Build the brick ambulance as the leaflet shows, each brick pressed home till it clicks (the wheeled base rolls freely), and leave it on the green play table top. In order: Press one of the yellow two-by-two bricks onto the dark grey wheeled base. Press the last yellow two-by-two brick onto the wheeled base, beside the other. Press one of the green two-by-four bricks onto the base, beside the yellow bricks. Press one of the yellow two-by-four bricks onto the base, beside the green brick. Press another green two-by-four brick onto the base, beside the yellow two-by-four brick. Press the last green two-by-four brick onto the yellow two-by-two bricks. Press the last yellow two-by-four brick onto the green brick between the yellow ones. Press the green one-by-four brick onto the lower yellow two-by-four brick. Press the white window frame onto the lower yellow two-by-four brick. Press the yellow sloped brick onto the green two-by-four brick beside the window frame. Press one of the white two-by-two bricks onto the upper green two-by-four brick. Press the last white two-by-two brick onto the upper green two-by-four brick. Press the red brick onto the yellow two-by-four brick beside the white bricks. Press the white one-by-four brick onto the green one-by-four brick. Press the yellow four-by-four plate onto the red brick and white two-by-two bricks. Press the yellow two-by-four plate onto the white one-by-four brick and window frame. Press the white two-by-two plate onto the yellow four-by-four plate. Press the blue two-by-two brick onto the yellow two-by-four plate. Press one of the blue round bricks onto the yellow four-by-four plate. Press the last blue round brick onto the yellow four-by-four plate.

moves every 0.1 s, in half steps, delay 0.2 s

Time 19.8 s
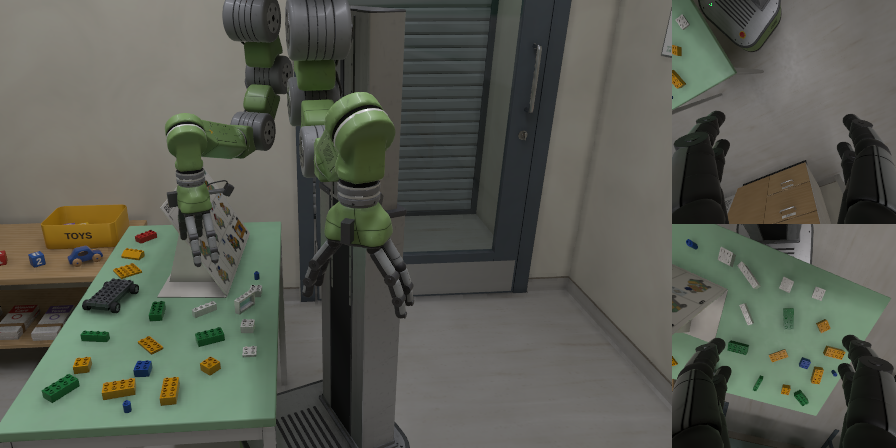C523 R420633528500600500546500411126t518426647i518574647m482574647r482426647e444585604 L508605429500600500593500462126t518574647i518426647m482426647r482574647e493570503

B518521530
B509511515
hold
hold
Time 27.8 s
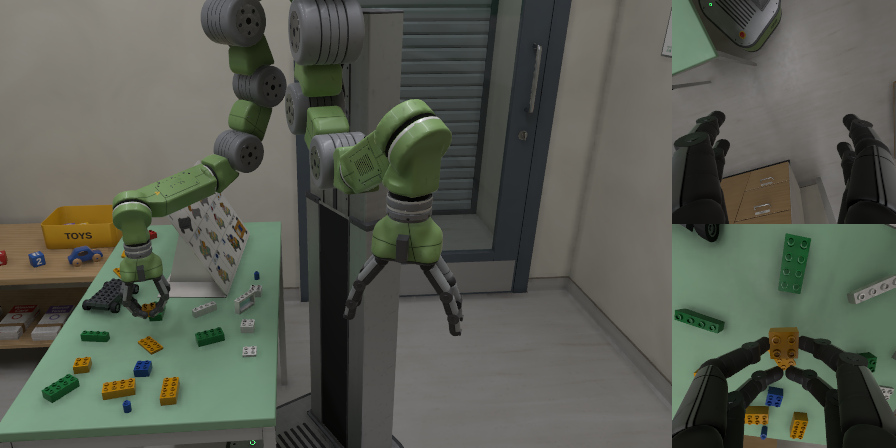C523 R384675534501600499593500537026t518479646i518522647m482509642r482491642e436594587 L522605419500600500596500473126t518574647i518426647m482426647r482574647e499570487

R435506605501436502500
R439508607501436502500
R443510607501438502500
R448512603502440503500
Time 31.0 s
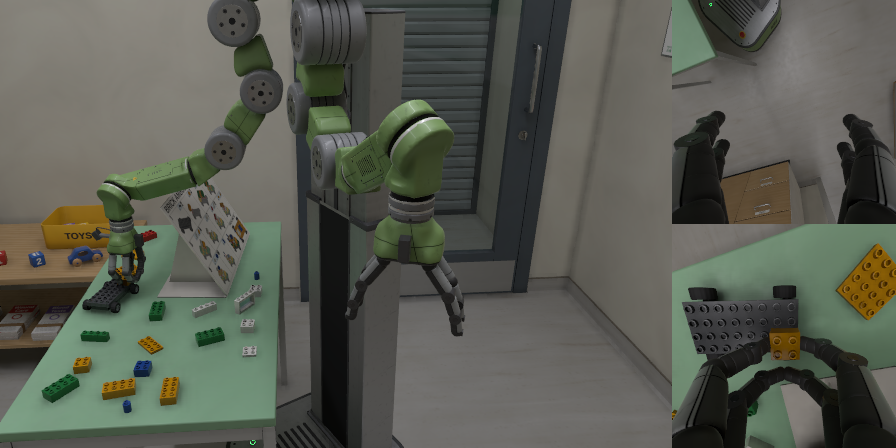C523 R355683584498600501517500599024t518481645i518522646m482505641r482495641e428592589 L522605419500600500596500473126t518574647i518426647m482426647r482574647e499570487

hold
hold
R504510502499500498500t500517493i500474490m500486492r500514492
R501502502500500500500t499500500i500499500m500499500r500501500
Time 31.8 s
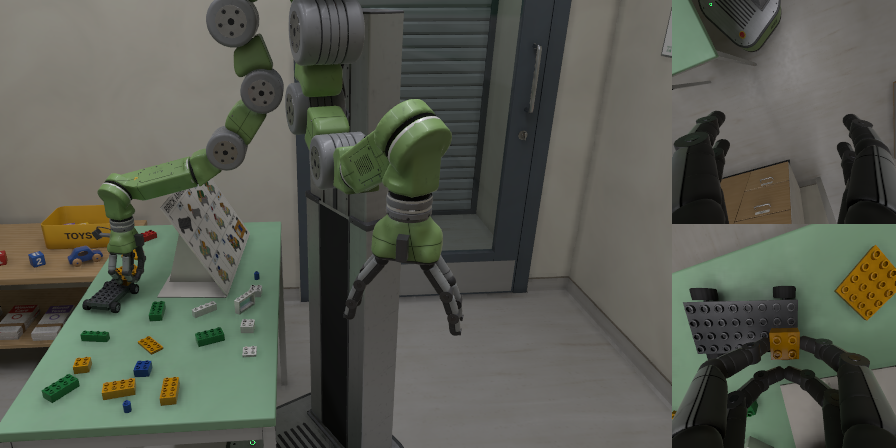C523 R355682584497600501517499599028t518479646i518524646m482507642r482493642e429592589 L522605419500600500596500473126t518574647i518426647m482426647r482574647e499570487

R501498502t500491500i500507500m500515502r500485502
R500494500t500491500i500508500m500518503r500482503
R502476499t500494501i500505500m500516504r500484504
R501460492t500499501i500501500m500510503r500490503
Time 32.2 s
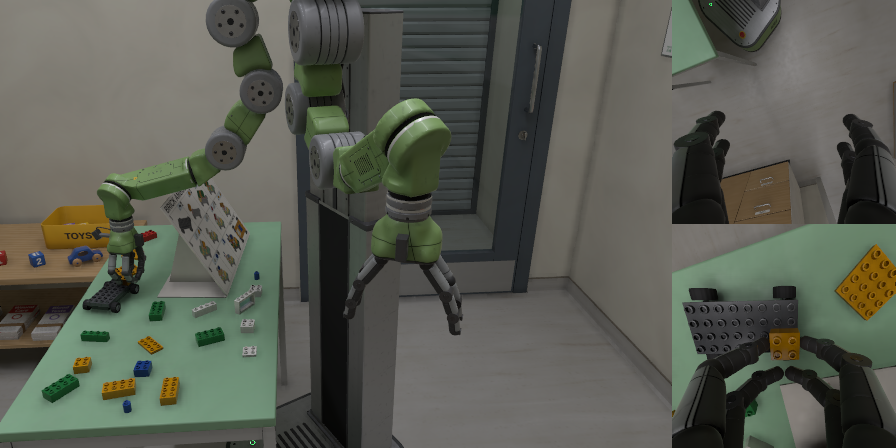C523 R355682584498600501517499599034t518476646i518526647m482511643r482489643e428592589 L522605419500600500596500473126t518574647i518426647m482426647r482574647e499570487

R502452464500496500500t500498500i500501500m500508501r500492501
R503452432500490500500m500506500r500494500
R506460402499486498500
R508472384499484498500
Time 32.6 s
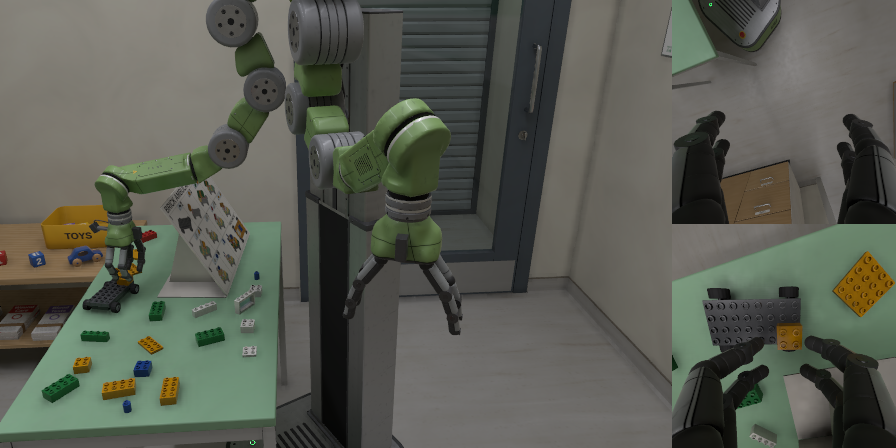C523 R356675581498600501516499599045t518470647i518531647m482528646r482473646e431591588 L521605419500600500596500473126t518574647i518426647m482426647r482574647e499570487

R510484373499482498500
R512492371499482498500
R512498371498482497500
R512502371498482497500
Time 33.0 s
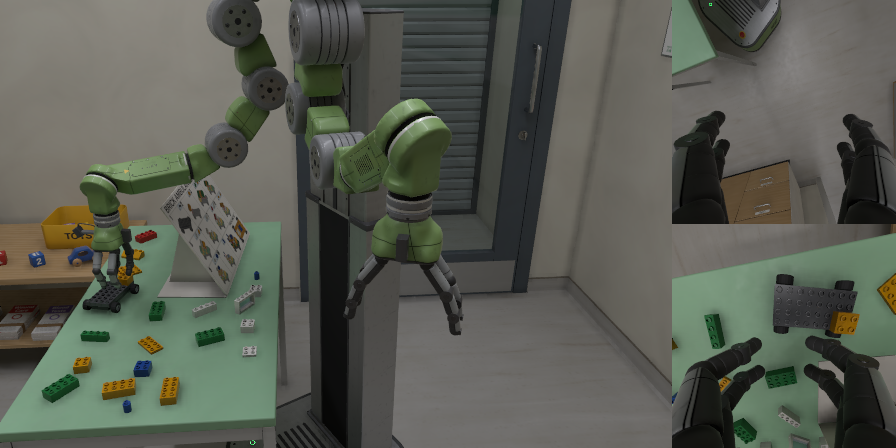C523 R357669558498600501505499600048t518468646i518532647m482531646r482469646e428589585 L522605419500600500596500473126t518574647i518426647m482426647r482574647e499570487

R509504371496482498500
R509506371497484500500
R508510377497484500500
R506514385497484500500
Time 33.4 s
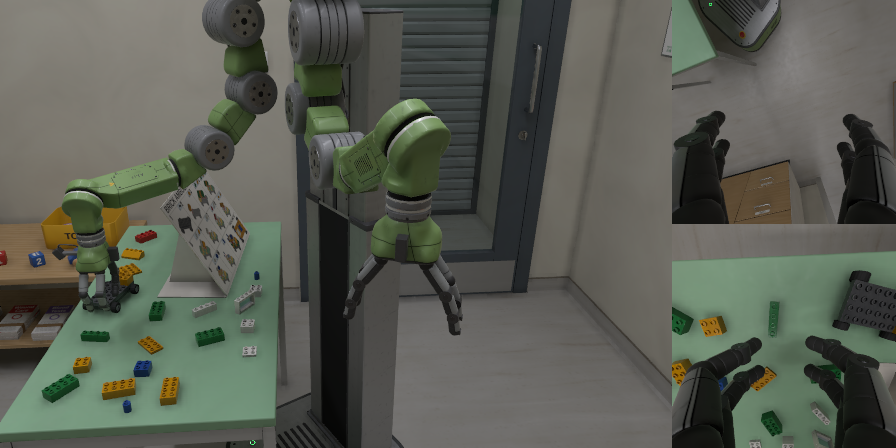C523 R359669531499600501492499600048t518468646i518532647m482532646r482468646e419588575 L521605419500600500596500473126t518574647i518426647m482426647r482574647e499570487

R505516408497488500500
R504514436497492500500
R502508469
hold
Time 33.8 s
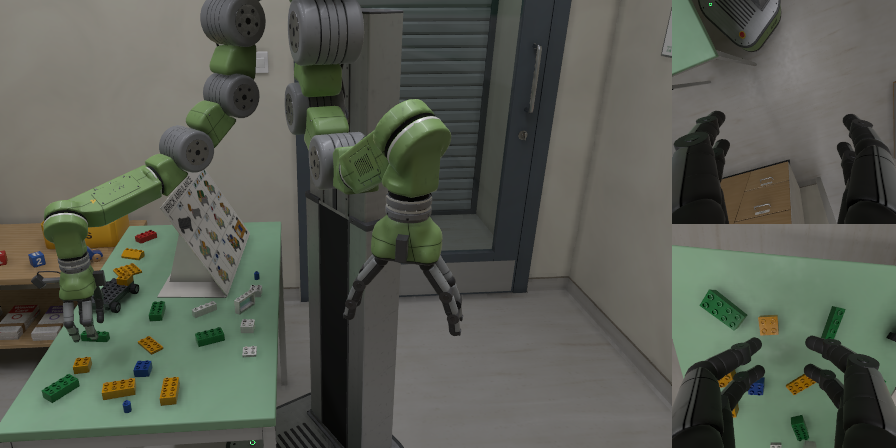C523 R360672507499600501481499598048t518468646i518532647m482532646r482468646e410584560 L522605419500600500596500473126t518574647i518426647m482426647r482574647e499570487

hold
hold
R500522503
R500546503
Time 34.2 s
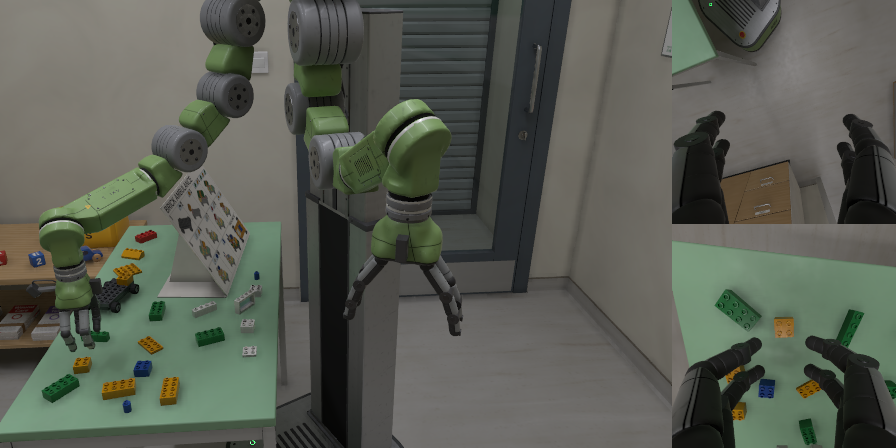C523 R361673503500600500480499598048t518468646i518532647m482532646r482468646e409583556 L522605419500600500596500473126t518574647i518426647m482426647r482574647e499570488

R500556503
R500552503t500502500i500497500m500498500r500502500
R501546504t500508500i500492500m500492500r500508500
R502538503t500511500i500488500m500489500r500511500
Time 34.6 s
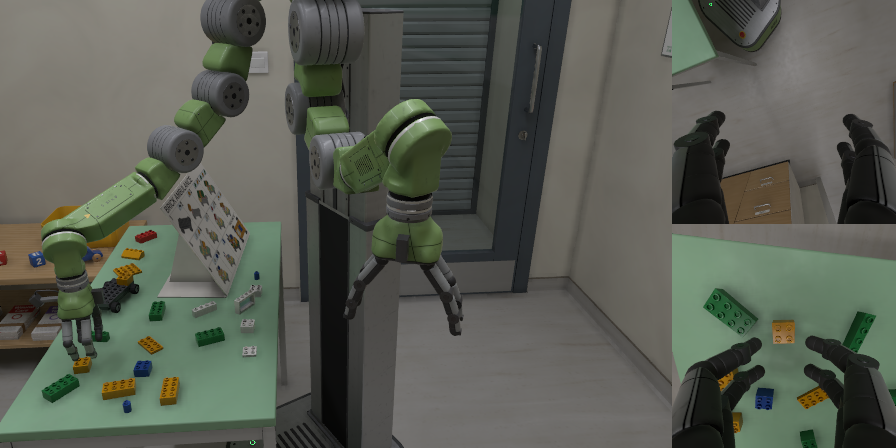C523 R360681503500600501480499598048t518468646i518532647m482532646r482468646e406583554 L522605419500600500596500473126t518574647i518426647m482426647r482574647e499570487

R502524503t500511500i500488500m500489500r500511500
R501512502t500510500i500489500m500489500r500511500
R501506502t500502499i500496498m500497499r500503499
Rt500504498i500490496m500495498r500505498
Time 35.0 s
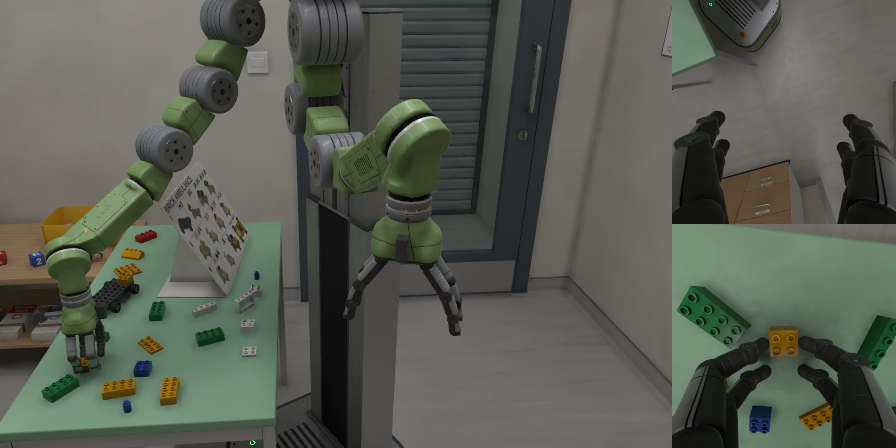C523 R361689503500600500480500598029t518478646i518523647m482522646r482478646e402581549 L522605419500600500596500473126t518574647i518426647m482426647r482574647e499570487

R501504504t500506496i500486494m500493496r500507496
Rt500507497
Rt500510498i500486496m500493498r500507498
hold
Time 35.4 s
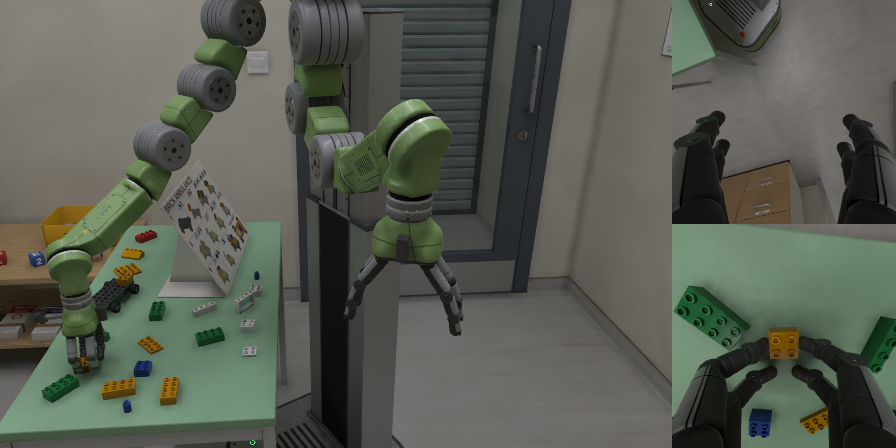C523 R360690503500600500480500598027t518479646i518522646m482515644r482485644e401580548 L522605419500600500596500473126t518574647i518426647m482426647r482574647e499570487

R502502503m500498500r500502500
hold
R501502504499500498500
R501500504
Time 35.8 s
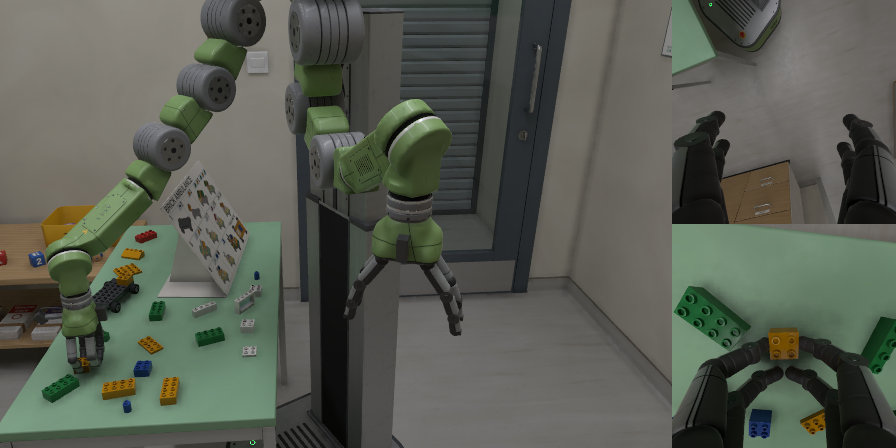C523 R360690503499600500480500598026t518479646i518522646m482509642r482492642e401580548 L522605419500600500596500473126t518574647i518426647m482426647r482574647e499570487

R501498504
R502494503
R501480504500504500500
R500464507500510500500
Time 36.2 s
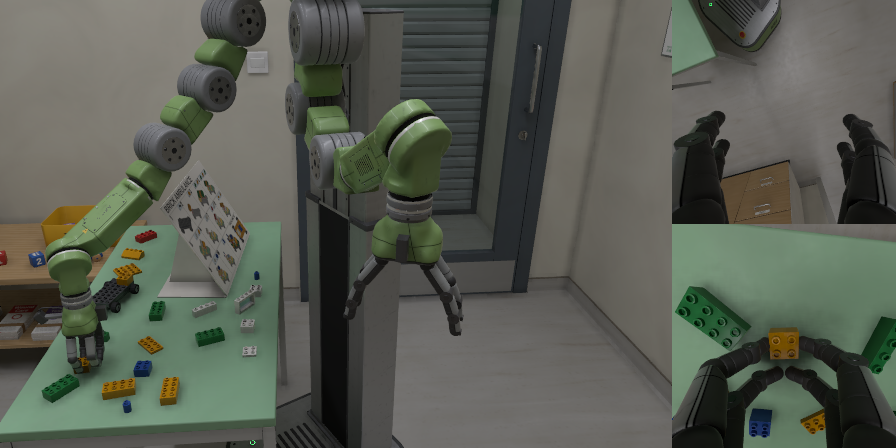C523 R360690503500600499480501598026t518479647i518522646m482509642r482492642e402581549 L522605419500600500596500473126t518574647i518426647m482426647r482574647e499570487

R497454517500530500500
R494452529500550500500
R490458541500562500500
R487464551502568499500
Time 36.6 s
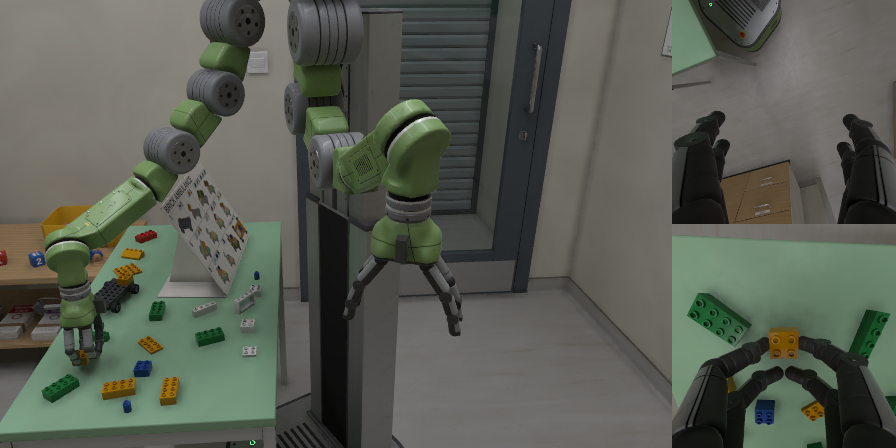C523 R360684504500600499490501599026t518479647i518522646m482509642r482491642e406584554 L521605419500600500596500473126t518574647i518426647m482426647r482574647e499570487

R482470557502572499500
R480474561500572500500
R482480562500570500500
R482482562502570499500
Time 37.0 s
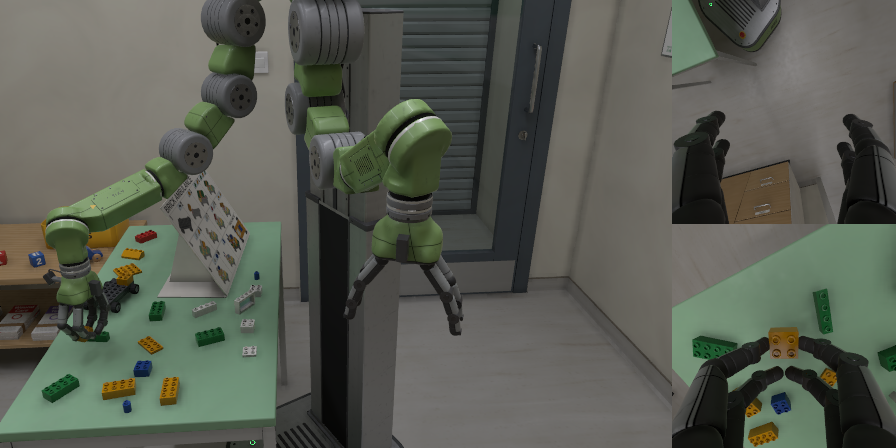C523 R357676513500600499536501593026t518479647i518522646m482509642r482491642e411587564 L522605419500600500596500473126t518574647i518426647m482426647r482574647e499570487

R481486563502572499500
R481488563500570500500
R482490564502570499500
R482490564502570499500
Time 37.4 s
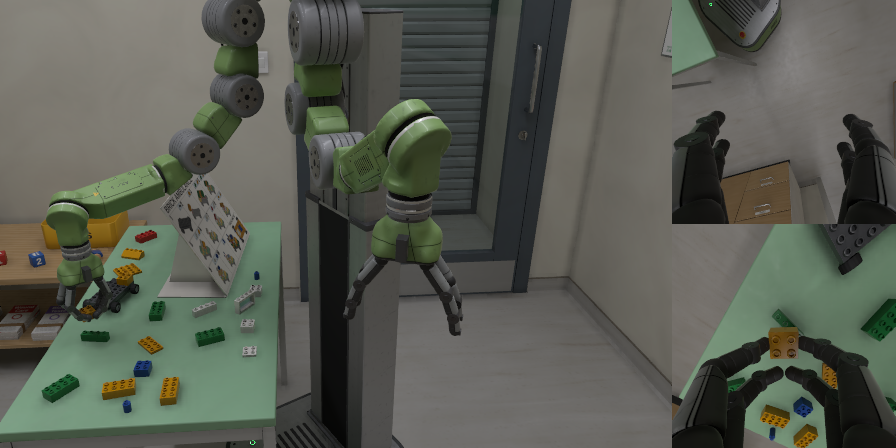C523 R353672526500600499578501563026t518479647i518522646m482509642r482491642e413589571 L522605419500600500596500473126t518574647i518426647m482426647r482574647e499570487

R481492563501570502500
R482494564501570502500
R482494564502570499500
R482496564502568499500e499496516
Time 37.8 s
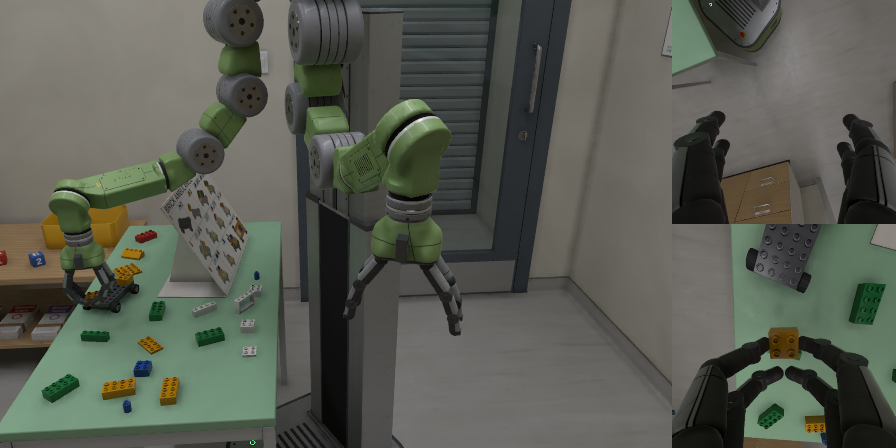C523 R349671539499600500599501516026t518479647i518522646m482509642r482491642e415591577 L522605419500600500596500473126t518574647i518426647m482426647r482574647e499570487

R481496563500568500500
R484498563500570500500
R484500563503570500500
R482500564503570500500
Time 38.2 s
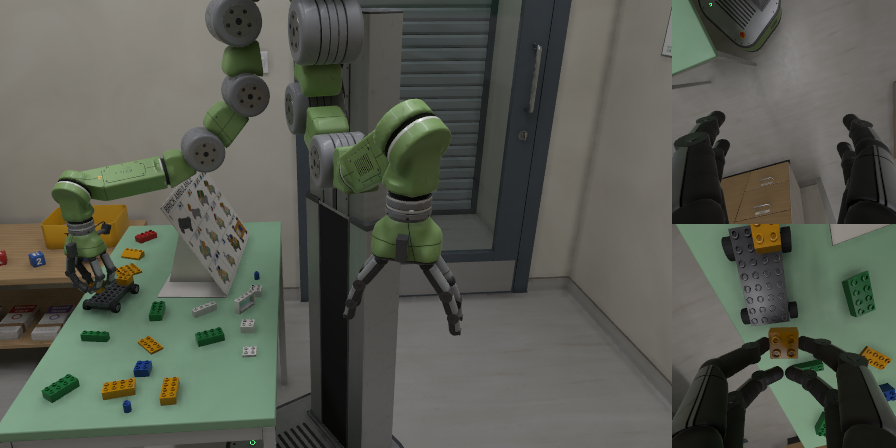C523 R345670552500600500594500466026t518479647i518522646m482509642r482491642e416591580 L522605419500600500596500473126t518574647i518426647m482426647r482574647e499570487

R482500564500570500500
R484504563500570500500
R485506562500568500500
R484508563501568502500
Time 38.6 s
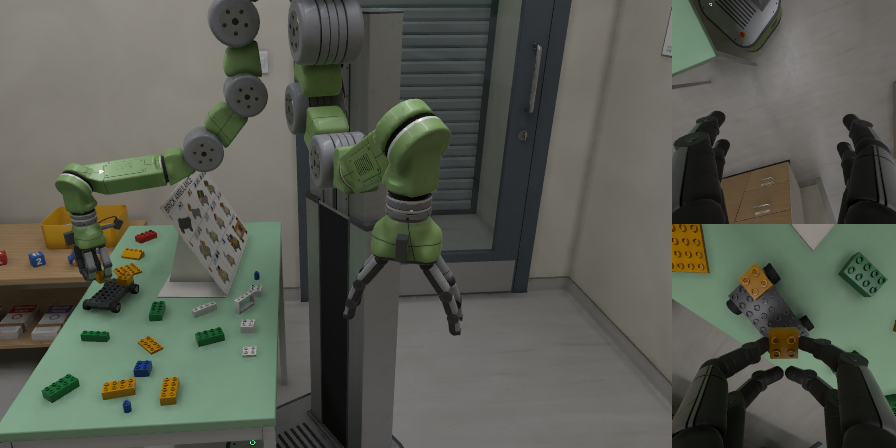C523 R342670566500600500565500424026t518479647i518522646m482509642r482491642e415591584 L522605419500600500596500473126t518574647i518426647m482426647r482574647e499570487

R486512564503570500500
R488516563502568499500
R489520554500562500500
R494522543501552502500
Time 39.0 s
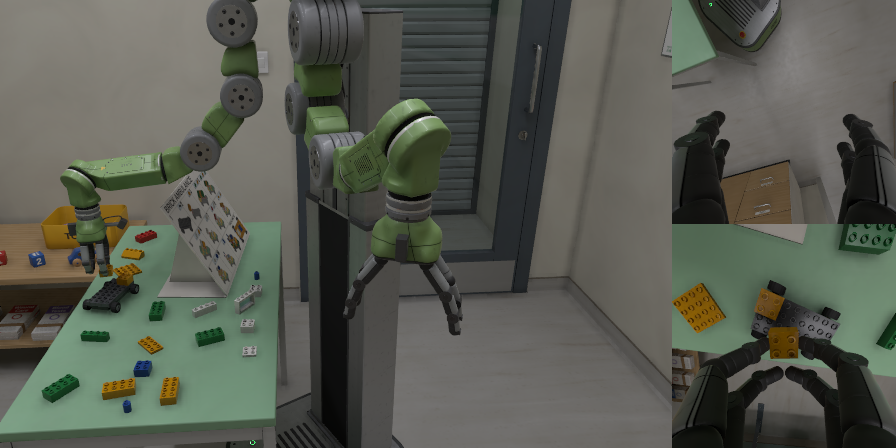C523 R338672579500600500519500402026t518479647i518522646m482509642r482491642e413592587 L522605419500600500596500473126t518574647i518426647m482426647r482574647e499570487

R496528525501532502500t501510496
R501532509
R501520502
R503508500
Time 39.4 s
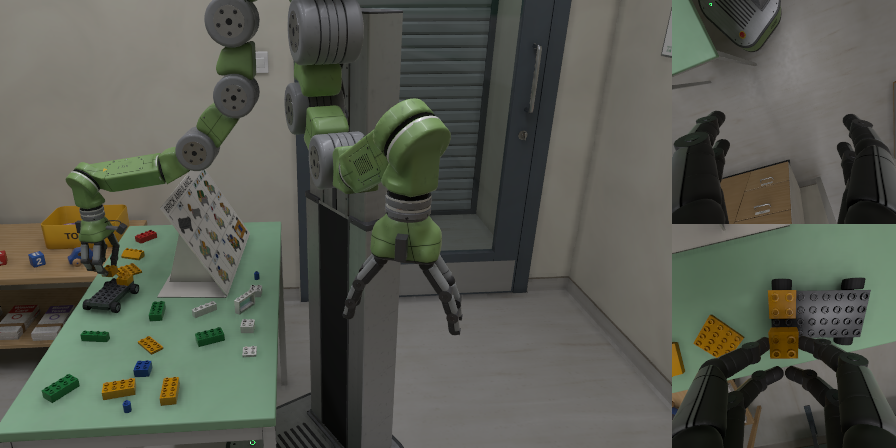C523 R337677588500600500483500402026t518479647i518522646m482509642r482491642e410593589 L521605419500600500596500473126t518574647i518426647m482426647r482574647e499570487

hold
hold
hold
hold
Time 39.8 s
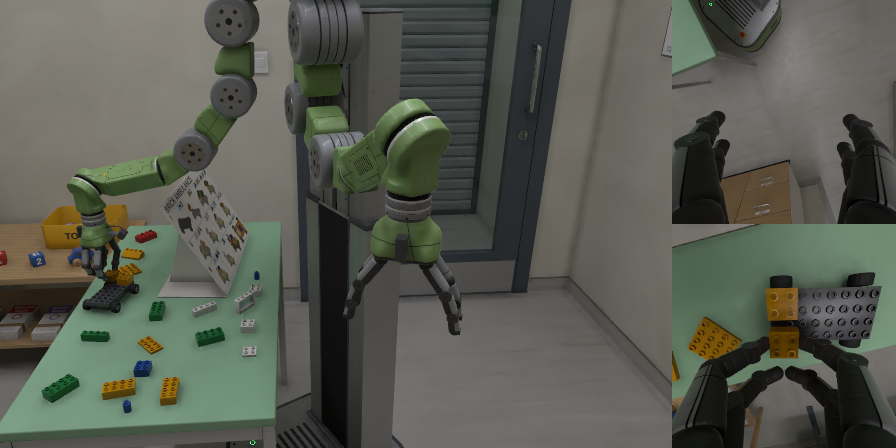C523 R337680588500600500482500402026t519479646i518522646m482509642r482491642e410593589 L521605419500600500596500473126t518574647i518426647m482426647r482574647e499570487

R508500501501498502500t499518493i500475491m500490495r500510495
R516500501500494503500t499528486i500461480m500477486r500523486
R516500501t500532483i500456475m500473482r500527482
Rt500533482i500455474m500473483r500527483
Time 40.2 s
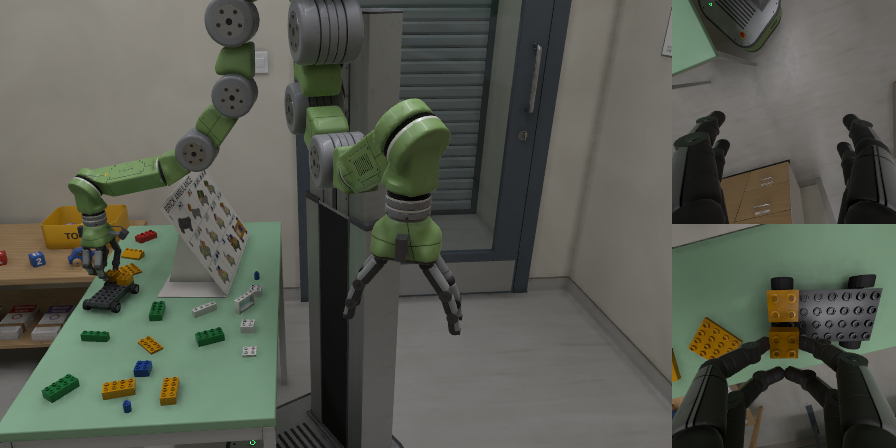C523 R338680588499600501483501401025t518480646i518521646m482506641r482494641e411593589 L521605419500600500596500473126t518574647i518426647m482426647r482574647e499570487

hold
Rt500532483i500454474
hold
hold
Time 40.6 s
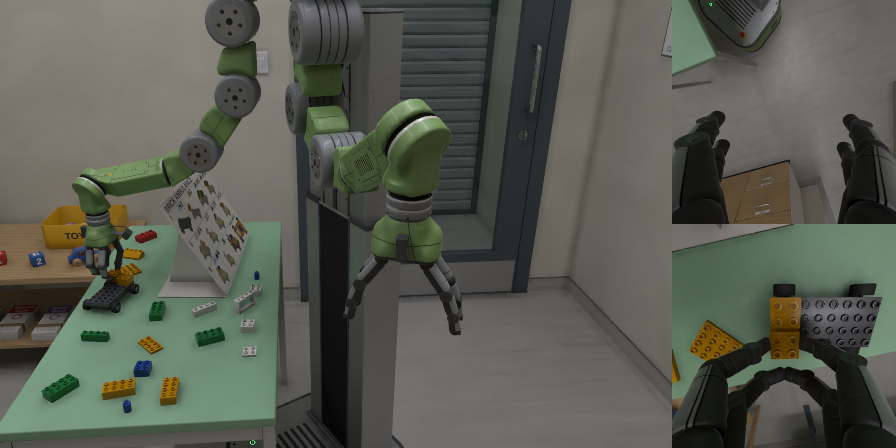C523 R339680588499600500485500401024t518481646i518521646m482505641r482495641e413594589 L522605419500600500596500473126t518574647i518426647m482426647r482574647e499570487

hold
R503500500
hold
hold
hold
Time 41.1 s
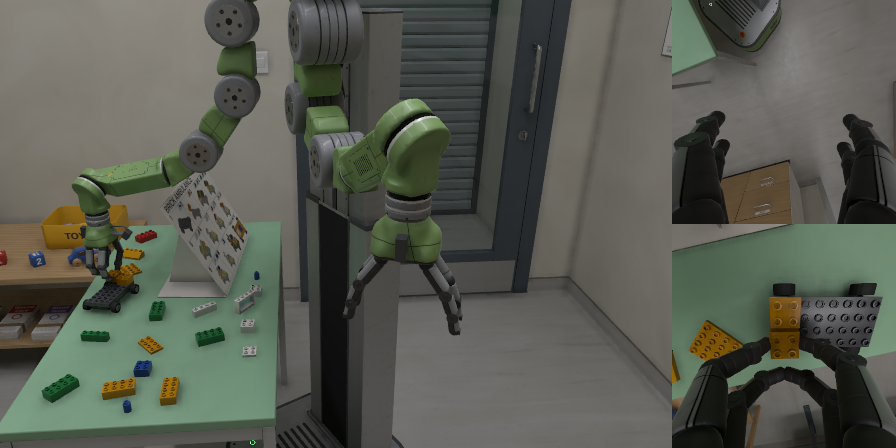C523 R339680588499600500485500401024t518481646i518521647m482505641r482495641e413594589 L521605419500600500596500473126t518574647i518426647m482426647r482574647e499570487

R503500500500502500500
R503502500497504500500
R503506500
R501508502
R503512500
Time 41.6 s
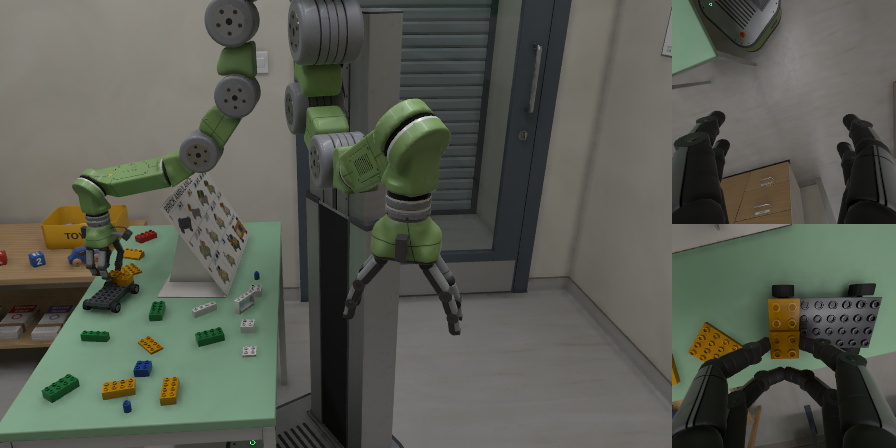C523 R339681588499600500483500401024t518481646i518521647m482505641r482495641e413594589 L521605419500600500596500473126t518574647i518426647m482426647r482574647e499570487

R506518501
R507522503
R507522503
R507522503
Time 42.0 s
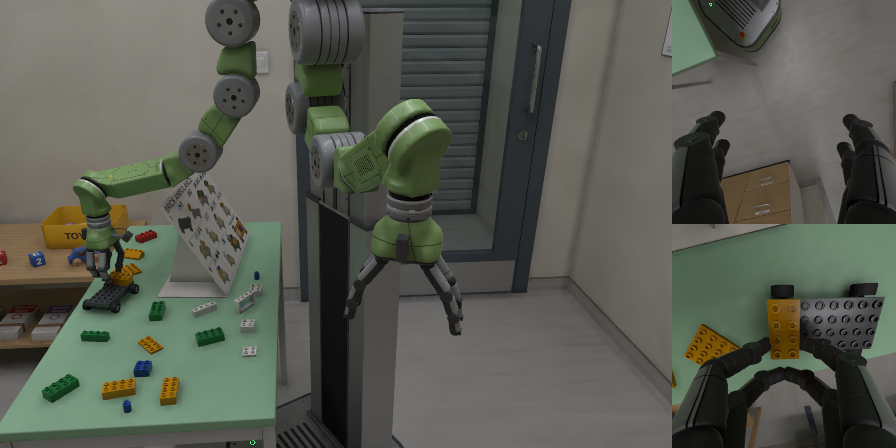C523 R339682588499600499483499401024t518481645i518521646m482505641r482495641e412594589 L522605419500600500596500473126t518574647i518426647m482426647r482574647e499570487

Rt500531484i500454472
R507522503502500499500
hold
hold
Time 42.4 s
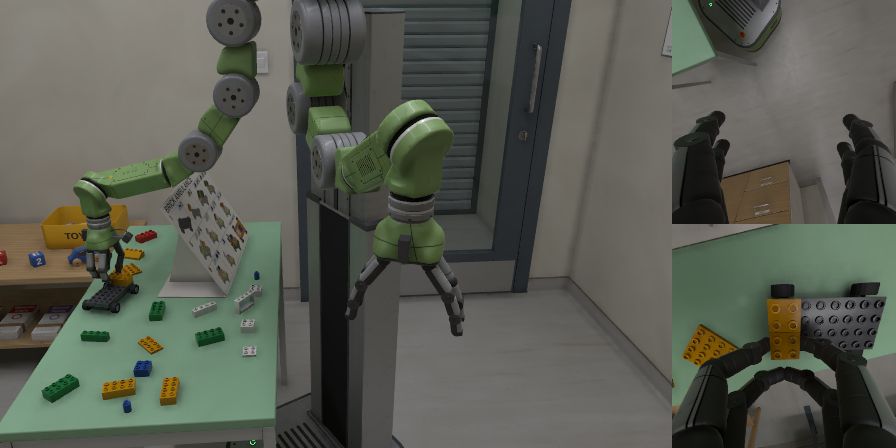C523 R339683588499600499483499401024t518481645i518522646m482505641r482495641e412594589 L522605419500600500596500473126t518574647i518426647m482426647r482574647e499570487

R504512502500500500500t500524489i500463482m500479487r500521487
R503502500t500509497i500486496m500492496r500508496
R501502502t500499500i500500501m500500501r500500501
R501502502t500499500i500501500m500501500r500499500
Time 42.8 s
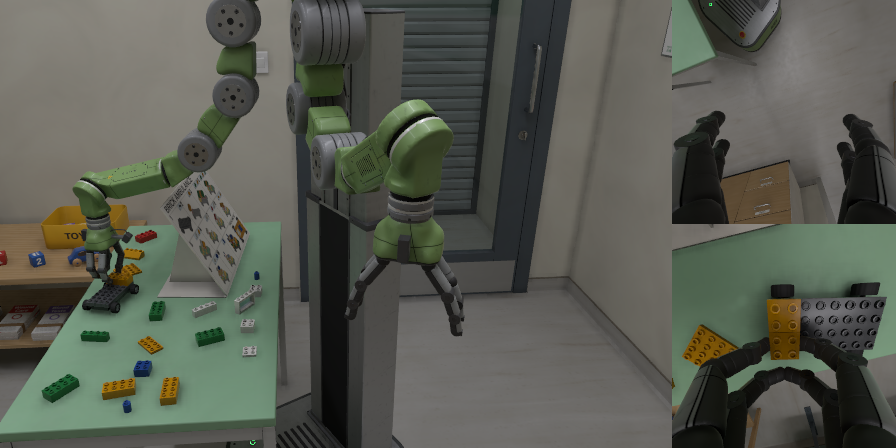C523 R339682587500600499483499401024t518481645i518521646m482505641r482495641e411594589 L522605419500600500596500473126t518574647i518426647m482426647r482574647e499570487

Rt500499500i500501500m500501500r500499500
Rt500499500i500502500m500502499r500498499
R501500502t500495500i500505500m500508501r500492501
R501494502t500490500i500508500m500516503r500484503
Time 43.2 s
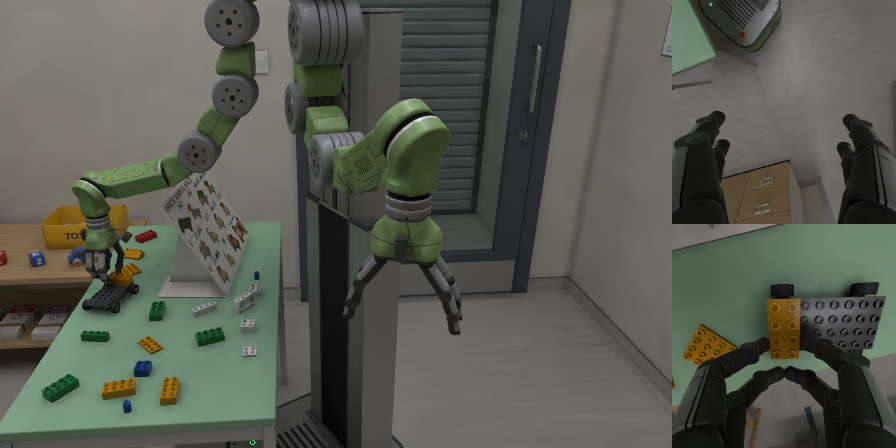C523 R339682588500600499483499401029t518478646i518524646m482507642r482493642e412594589 L521605419500600500596500473126t518574647i518426647m482426647r482574647e499570487

R502478499500498500500t500492501i500509500m500517504r500483504
R505460494500492500500t500498501i500503500
R518454470500474500500t500496501i500504500m500512502r500488502
R535458443500454500500t500491500i500508500m500514501r500486501
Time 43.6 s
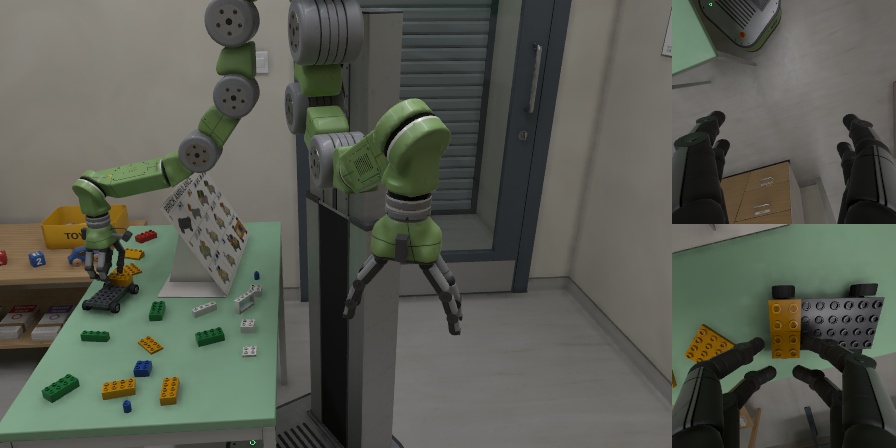C523 R339681587500600499484499401044t518470646i518530646m482520644r482480644e413594589 L521605419500600500596500473126t518574647i518426647m482426647r482574647e499570487

R553466416500440500500t500485500i500514500m500518501r500482501
R566476399500430500500t500485500i500515500m500517500r500483500
R576486397499426498500t500491500i500510500r500488500
R581492400499426498500
